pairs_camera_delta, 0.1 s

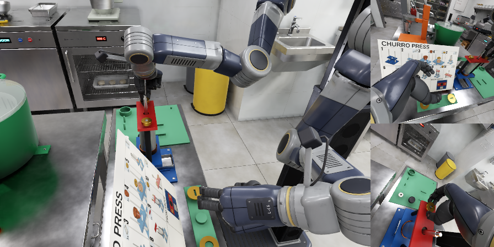R -131 -80 765, -5 81 59, 1 -59 81, 21, tips 13 27 124, 24 64 125, 6 64 124, -10 42 56, -22 42 51. L 76 136 486, -23 11 97, 96 -13 24, 59, tips 15 -9 124, 23 -84 125, 6 -84 125, -10 -41 66, -21 -39 60. Base. Camera 643, 4 -81 -59

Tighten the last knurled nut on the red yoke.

R: position x=+0 y=-2 z=+0 rotation rx=-0.2 ry=+3.8 rz=+2.5 grip=-15 thumb thumb_x=+5 thumb_y=+19 thumb_z=-5 index index_x=-1 index_y=-7 index_z=-2 middle middle_x=+0 middle_y=-7 middle_z=-3 ring ring_x=-1 ring_y=+1 ring_z=+0 little little_x=+1 little_y=-1 little_z=+1 | L: position x=+0 y=+0 z=+0 rotation rx=-0.1 ry=+0.0 rz=+0.0 grip=-1 thumb thumb_x=+0 thumb_y=+1 thumb_z=+0 index index_x=+0 index_y=+0 index_z=+0 middle middle_x=+0 middle_y=-1 middle_z=+0 ring ring_x=+0 ring_y=+0 ring_z=+0 little little_x=+0 little_y=+0 little_z=+0 | base forward=+0 left=+0 turn_left=+0.0
